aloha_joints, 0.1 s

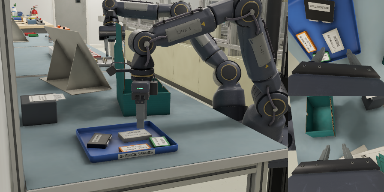R joints 11 33 4 49 12 100 -96, 550 -262 173, -1 56 -83, 100 1 0, 40. L joints -11 28 -23 78 -10 73 -21, 513 310 58, 0 0 -100, -24 -97 0, 73. Torso joints 389. Base. Camera 670 1343 397, -15 -96 -25, -99 15 0
[-0.194, 0.482, -0.401, 1.359, -0.169, 1.280, -0.363, 0.66, 0.195, 0.584, 0.073, 0.847, 0.207, 1.745, -1.681, 0.37, 0.389, 0.000, 0.000, 0.000]

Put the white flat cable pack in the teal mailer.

[-0.207, 0.520, -0.440, 1.303, -0.135, 1.300, -0.168, 0.66, 0.195, 0.584, 0.073, 0.847, 0.207, 1.745, -1.681, 0.37, 0.389, 0.000, 0.000, 0.000]
